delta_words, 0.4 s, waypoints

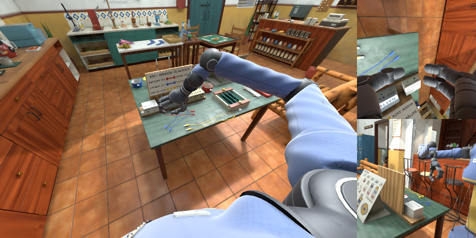R -71 479 521, -56 83 6, -80 -53 -28, 41, tips 0 -38 163, 15 26 160, -15 26 160. Base. Camera 705, 0 72 69, 100 0 0

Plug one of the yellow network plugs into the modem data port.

R right 39 down 34 away 10 tipaway 14 ccw 20 tipright 9 close 15t500513495i500497500m500497500 B500500500
